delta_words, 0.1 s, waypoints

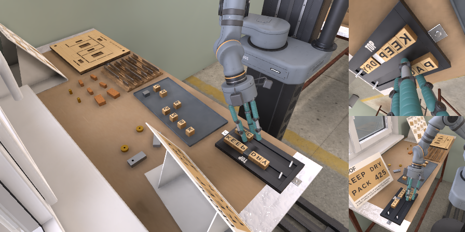R 242 637 574, 31 89 -34, -61 46 65, 39. Base. Camera 1474, -2 69 73, 100 3 0

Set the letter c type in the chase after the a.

R left 5 up 12 away 2 tipaway 0 open 1 B500501500
